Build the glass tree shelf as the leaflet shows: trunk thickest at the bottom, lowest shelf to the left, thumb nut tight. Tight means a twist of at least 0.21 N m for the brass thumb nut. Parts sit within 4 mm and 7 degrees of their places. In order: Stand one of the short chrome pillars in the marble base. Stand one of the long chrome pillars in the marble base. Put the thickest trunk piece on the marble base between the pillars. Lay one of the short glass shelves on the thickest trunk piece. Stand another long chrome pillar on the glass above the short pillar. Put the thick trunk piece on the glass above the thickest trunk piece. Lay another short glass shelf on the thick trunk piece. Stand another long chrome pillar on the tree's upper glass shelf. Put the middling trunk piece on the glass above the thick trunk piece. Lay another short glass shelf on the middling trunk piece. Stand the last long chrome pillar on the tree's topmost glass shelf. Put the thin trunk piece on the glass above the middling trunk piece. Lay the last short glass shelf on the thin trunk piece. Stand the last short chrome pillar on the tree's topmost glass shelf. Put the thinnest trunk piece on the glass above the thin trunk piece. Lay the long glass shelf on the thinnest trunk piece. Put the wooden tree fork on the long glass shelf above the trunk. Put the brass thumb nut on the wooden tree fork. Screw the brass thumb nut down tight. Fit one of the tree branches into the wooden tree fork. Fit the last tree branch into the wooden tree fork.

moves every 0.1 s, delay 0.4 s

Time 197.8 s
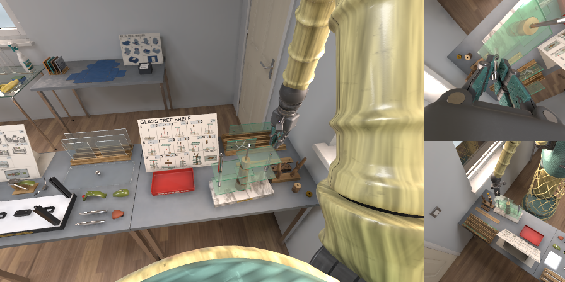C545 R568641391501600500432500573013e544477339 E477545

R497520502
R498512500
R499507498
R500505499
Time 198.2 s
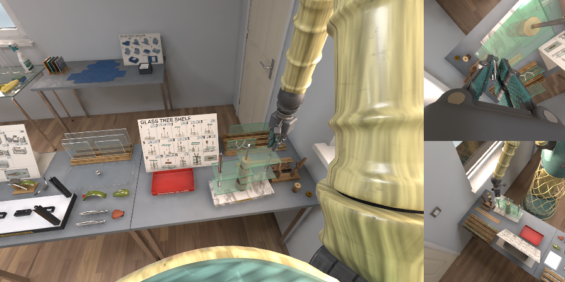C545 R567646392500600500432500573013e545479342 E477545

R500506500
hold
hold
hold
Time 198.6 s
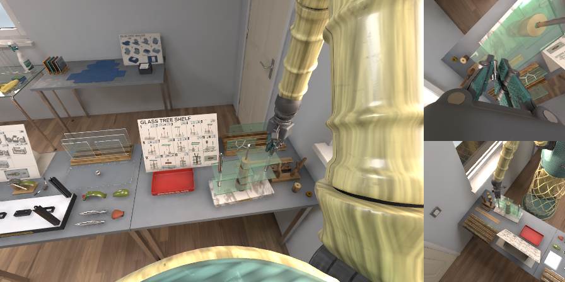C545 R566652392500600500432500573013e547483347 E477545

hold
hold
hold
R500501500
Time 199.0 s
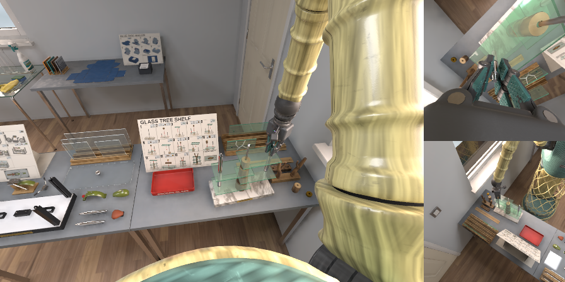C545 R566653392500600500432500573013e548484347 E477545

hold
hold
R500501499499500500521
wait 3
R499492500
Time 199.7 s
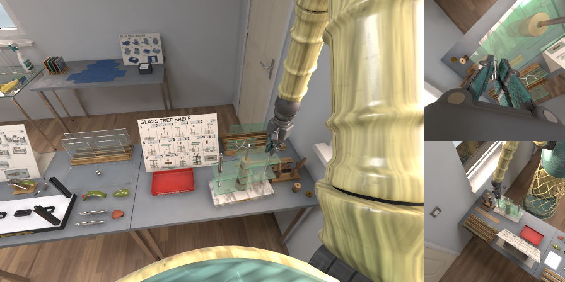C545 R566653392500600500432500573014e548484348 E477545

R499479500
R501465499501500500500
R505454498502500500500
R517459495506498501500
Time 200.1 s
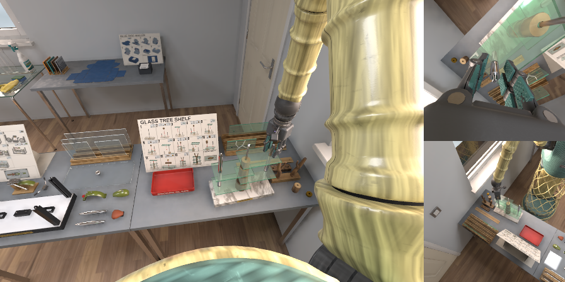C545 R566653392500600499432500573034e548485348 E477545

R535475491511495501500
R546498488514494499506
R546519487514496495500
R537533487512498490512
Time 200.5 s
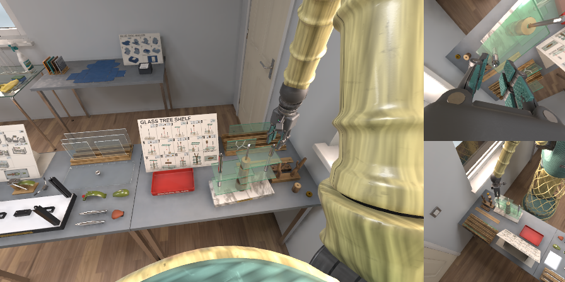C545 R568637392500600502431498573034e546476338 E477545

R527541488509499487500
R522545488508500485505
R522546487508500485500
R523548487508500485507
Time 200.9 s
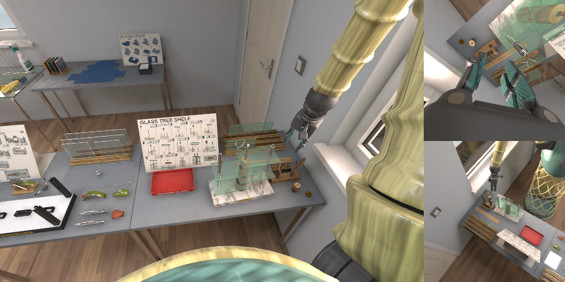C545 R586639387502598522426487566044e568470329 E477545

R522550487508500486500
R515550487509500487500
R506547488509499489500e513564543
R501545488509498490500e516567538
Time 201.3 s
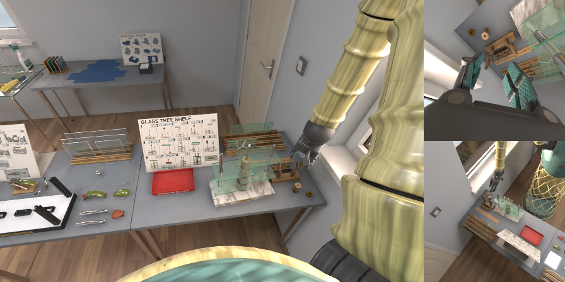C545 R597658382522592533424495565056e577483343 E477545

R498544488509498491500e518570532
R495544488509498493500e530572523
R495540492508498495500e524564518
R498535495506498496500e512554515
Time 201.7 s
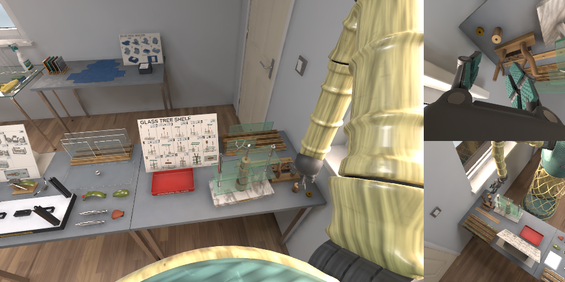C545 R602679377536582544423500564060e581508361 E477545

R500527499e503540510
R501518501502499499500e502525506
R501510502
R501506501
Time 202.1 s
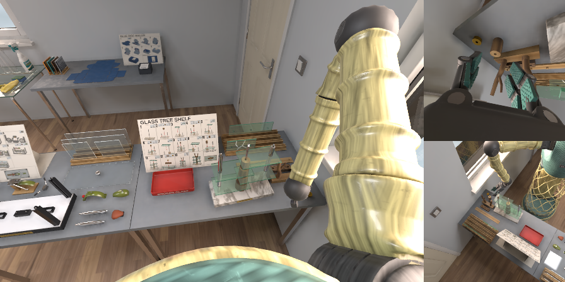C545 R600696373543573554421500562060e589536372 E477545

hold
hold
hold
hold
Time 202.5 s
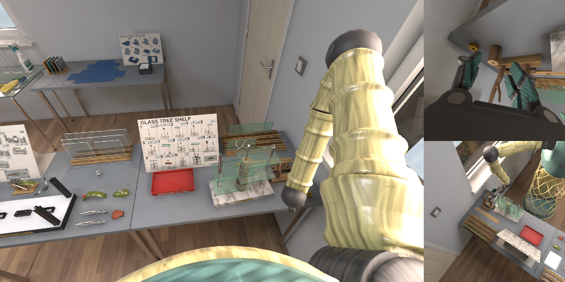C545 R601704374543570556421500561060e590548376 E477545

hold
hold
hold
R504507505
R509515511
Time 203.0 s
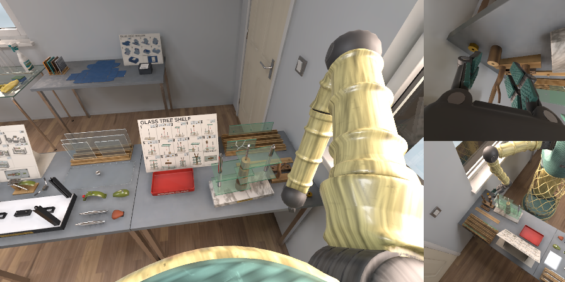C545 R602704374543570556421500561060e590549376 E477545

R512519515
R513520516
R512519516
R510517514
R507512510
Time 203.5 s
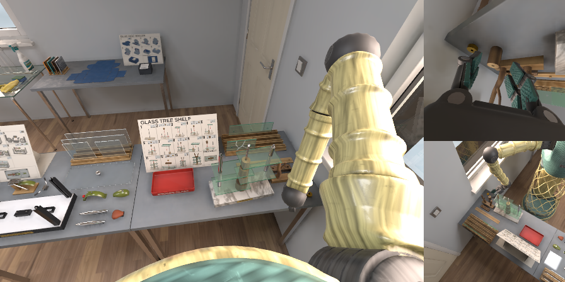C545 R604707376543570556421500561060e591551376 E477545

R505507505
R502503502
hold
hold
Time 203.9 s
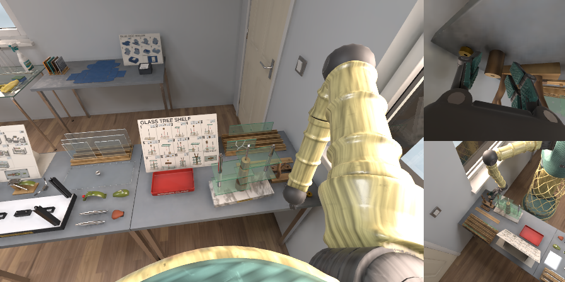C545 R609716383543570556421500561060e592558377 E477545

R499499499500500500460
R500499499500500500460
R500499500500500500460
R499499500500500500460
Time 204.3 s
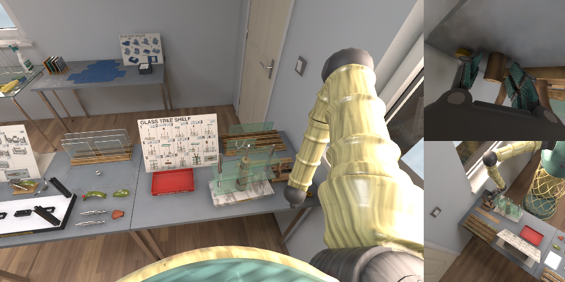C545 R610718384543570556421500561060e592559377 E477545

R499499500500500500490
R500499500500500500490
R500500499500500500490
hold
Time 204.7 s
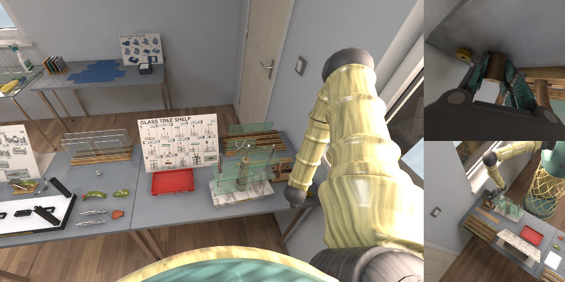C545 R610718384543571556421500561032e593559377 E477545

hold
hold
hold
hold
R499486500
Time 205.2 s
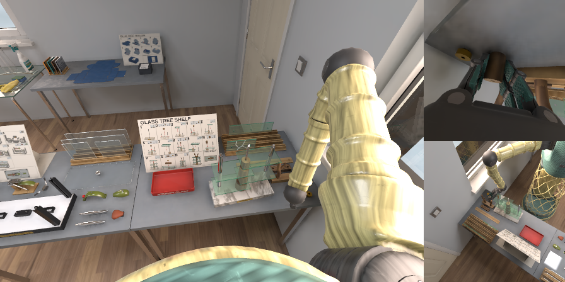C545 R610718384543571556421500561032e593559377 E477545

R499471500
R498457499500501499500
R497450498
R496447498500502498500
R496447498500502497500e486447486
R495446498500503497500e484447483
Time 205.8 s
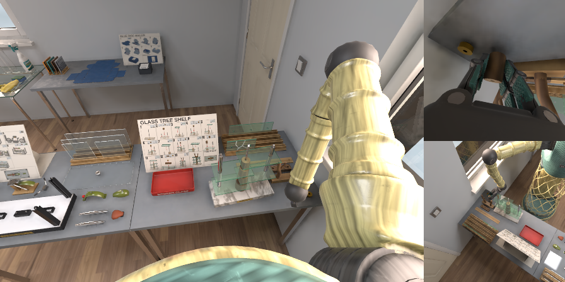C545 R610712384543571556420500561032e593553375 E477545

R495446498500503497500
R494446497500502497500
R493446497500502497500
R489447499500502498500
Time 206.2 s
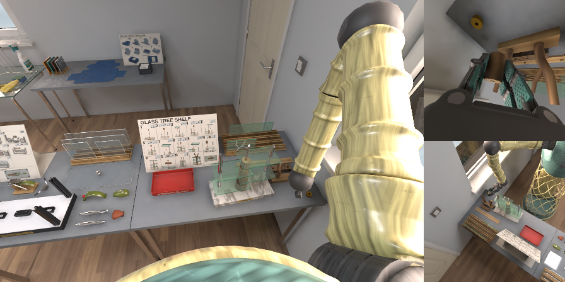C545 R609690384545570555422502562032e589531371 E477545

R485449501500501498500
R478452502
R472455504501499498500e460458471
R465459505501498498500e459464471
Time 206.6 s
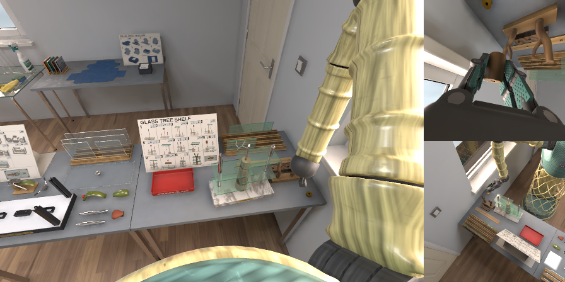C545 R606667383549568554424504564032e580507361 E477545

R461463507501497499500e457468472
R458469508501496500500e456474474
R454473509502496500500e458479475
R452476510502495500500e459482474
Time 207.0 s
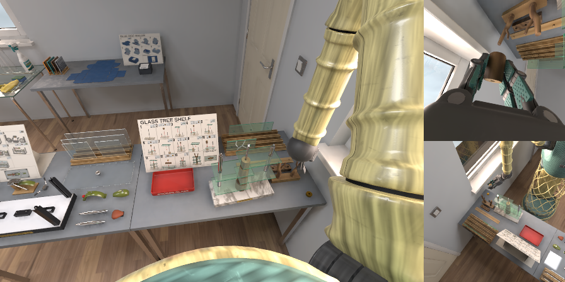C545 R598646384551567554424505565032e565487349 E477545

R452477509501495500500e459483473
R452478507501495501500e460484472
R451480504501496502500e461486471
R452484499499497503500
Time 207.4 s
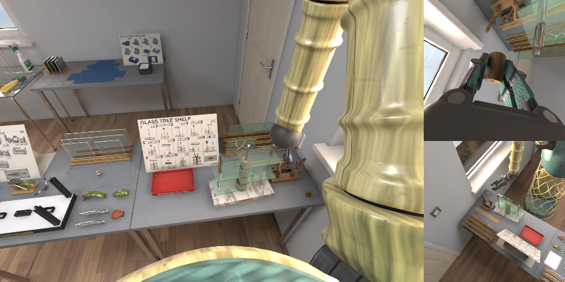C545 R580633387549566558421505561032e546475337 E477545

R455489494497497503500
R460493491497498504500
R467497491498499504500
R478503494498500503500
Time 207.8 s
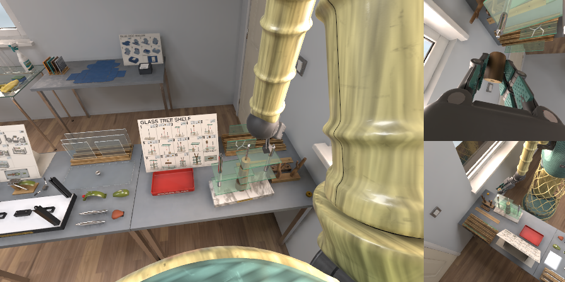C545 R559623390544565562417503556032e528469325 E477545

R487508497
R494509499
R499506500
hold
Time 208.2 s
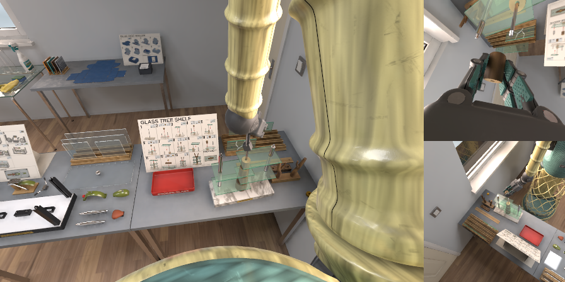C545 R541620387539569561415501553032e515466314 E477545

hold
hold
hold
hold
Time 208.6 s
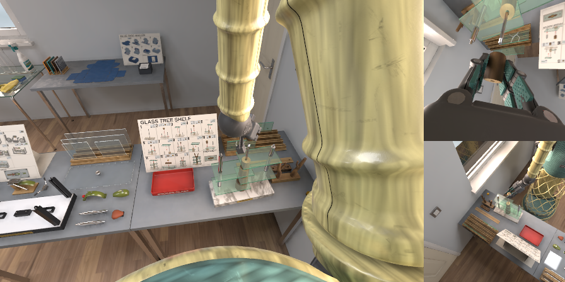C545 R538623386538570560415501553032e512467315 E477545

hold
hold
R499507500
R500515500
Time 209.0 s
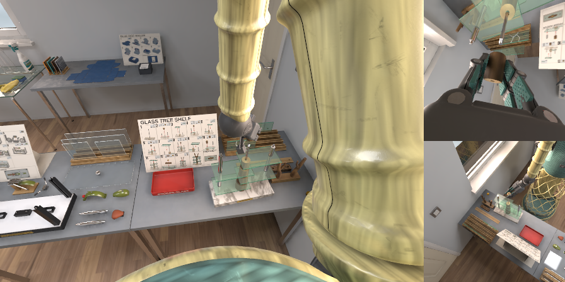C545 R538623386538570560415500553032e512467316 E477545

R500517501
R500514501500499501500
R500509499
R500506498
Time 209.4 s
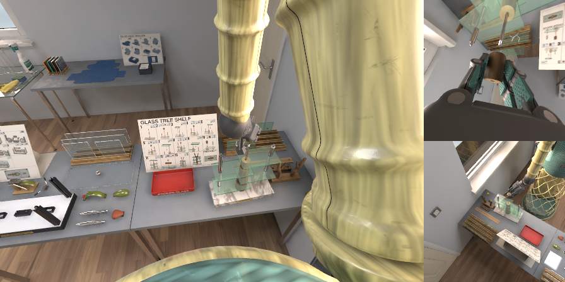C545 R538625386538570560416500554032e512468317 E477545

R500508499
R500510501
R499508501
hold
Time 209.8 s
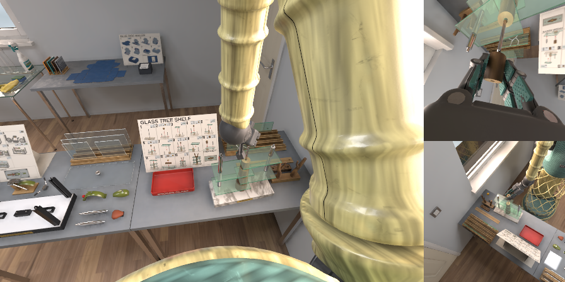C545 R538631386537571560415500553032e514472325 E477545

R498501499
R499501498
R501501499
R501501500
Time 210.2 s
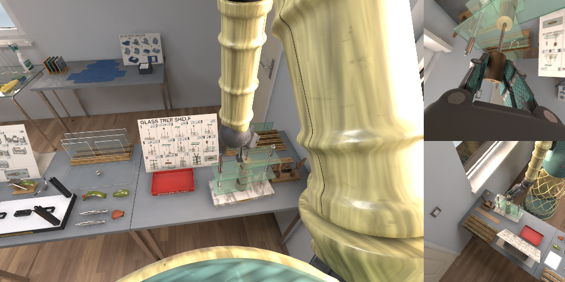C545 R538634386537571560415500553032e515474328 E477545

R500502500
R499502500
hold
hold
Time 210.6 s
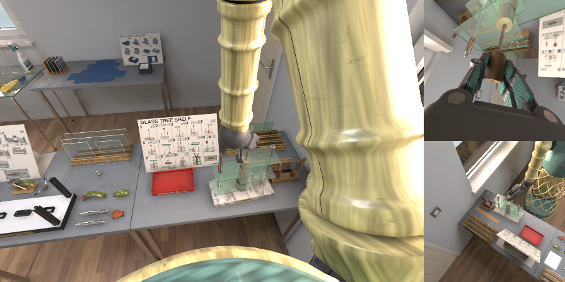C545 R538635386537571560415500553032e515475329 E477545

hold
R500500499
hold
R499508500
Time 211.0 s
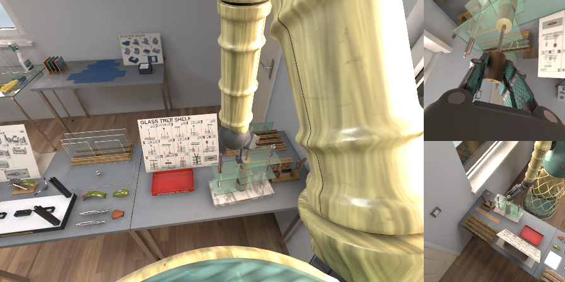C545 R538635386537571560415500553032e515476330 E477545

R500522500
R500533500
R500538500e502534538
R500533500e501531532
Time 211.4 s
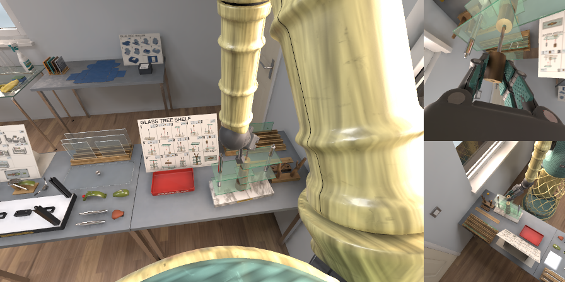C545 R538636386537571560415500553032e515476330 E477545

R499523499500500500500e500523522
R499512499500500500523
R500505499
hold
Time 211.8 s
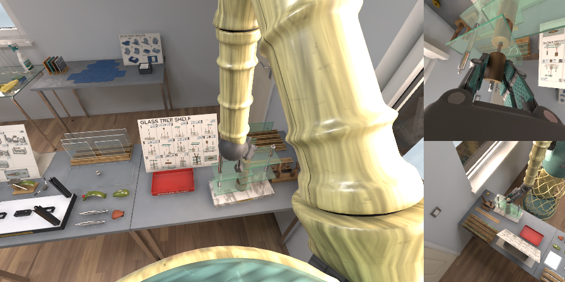C545 R538650386538571560415500553032e515486343 E477545

hold
hold
hold
hold
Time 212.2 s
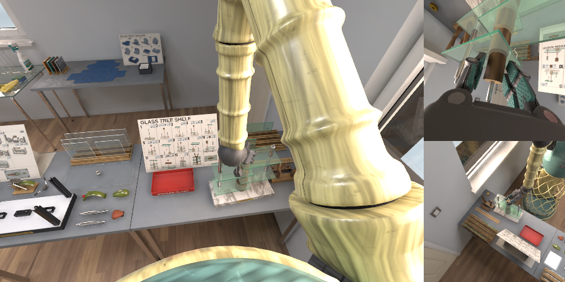C545 R538655386538570560415500553054e515493349 E477545

hold
R494490492
R490479485500500501500
R494472489499501504500
R502474500497502508500
R515484521494503512500
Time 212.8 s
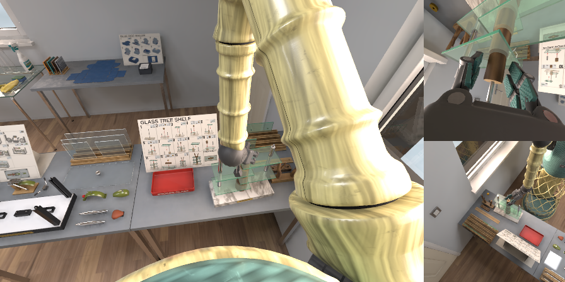C545 R538654385538571560415500553055e515493349 E477545

R527495539493503514500
R531500546493503515500
R531501545493503515500
R531502542493504514500
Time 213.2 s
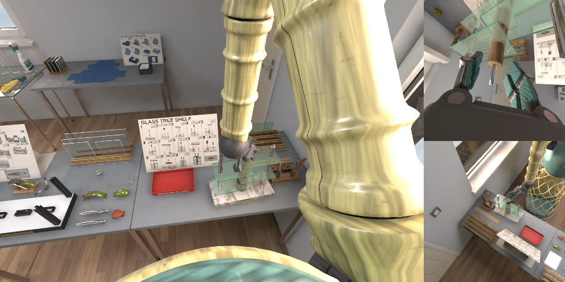C545 R537644384533575558416495555055e521482341 E477545

R531506541493505513495
R532511541493506511500
R534516540492508510490
R534520536492509508500
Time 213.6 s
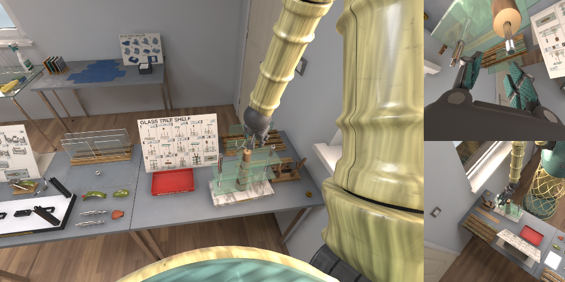C545 R549644402518586547422483560055e548478341 E477545

R533523533491509507495
R534525532491509506500
R534526532491510505495
R532526534492511504500
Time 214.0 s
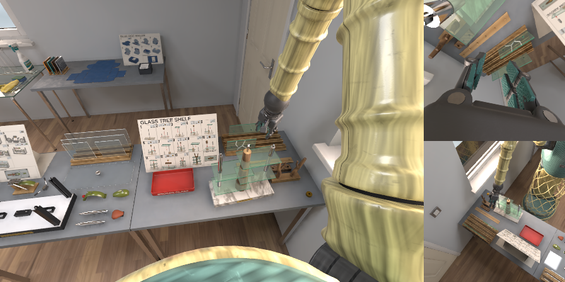C545 R564649419507593535432479570045e554484347 E477545

R529526537492511502495
R522523541493511500500
R514521545495512497500
R504517549497513493500e463564520
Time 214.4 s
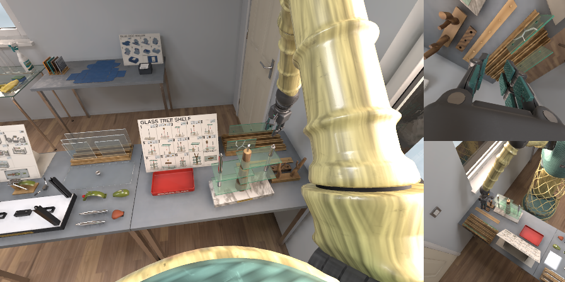C545 R579660433503598521444484581035e543502362 E477545

R495513551499512490500e457565514
R485508551501511488500e456564508
R480505550502511486500
R478503548503510485500
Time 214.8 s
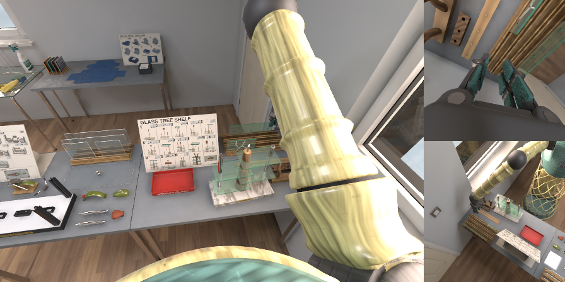C545 R587671452506599510459494591029e533527374 E477545

R479504544503509486500
R482507538503508488500
R486510531503506491500
R491513519502503494500
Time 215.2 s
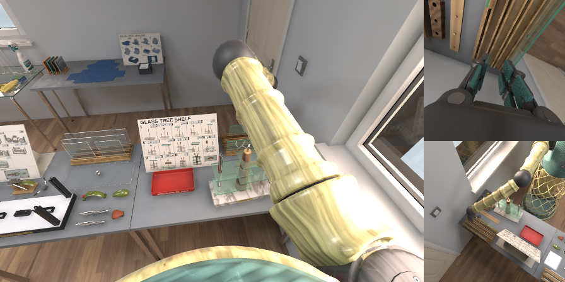C545 R581674473525597506475500597029e516555379 E477545

R496514509502501497500
R499511503
R500505501
R500501500501500500500
